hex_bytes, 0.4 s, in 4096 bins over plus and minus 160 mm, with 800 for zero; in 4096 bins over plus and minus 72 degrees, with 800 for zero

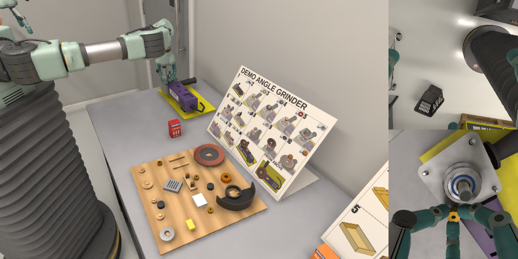R -135 561 1122, 0 100 0, 84 0 -54, 13, tips 0 -14 146, 12 8 146, -13 7 146. L -786 325 1148, 0 100 0, 95 0 -32, 142, tips 0 82 147, 71 -41 147, -71 -41 147. Base. Camera 663, 0 61 79, 100 0 0

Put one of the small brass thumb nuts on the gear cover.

7FF7FC83C800800800FA78008707C47717A379D8997AB794800800800800800800000800800800800800800800800800800800800
